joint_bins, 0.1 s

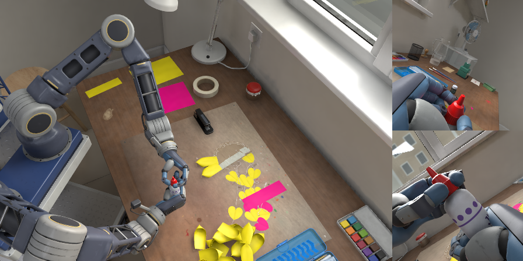R joints 14 70 29 109 -70 -66 78, 666 145 855, -24 97 -3, 96 24 12, 0, tips 11 47 94, 17 31 64, 5 29 62, -7 24 56. L joints 62 64 51 123 96 39 -102, 675 88 914, 7 -98 -20, -100 -5 -8, 5, tips 14 -27 90, 15 -46 95, 5 -42 57, -8 -37 47. Torso joints 484. Camera 887 -334 1794, -19 58 -79, 95 31 0

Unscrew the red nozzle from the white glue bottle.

128 129 130 132 141 125 117 0 128 128 128 128 128 128 128 128 128 128 128 128 126 126 126 136 155 136 107 0 128 128 128 128 128 128 128 128 128 128 128 128 128
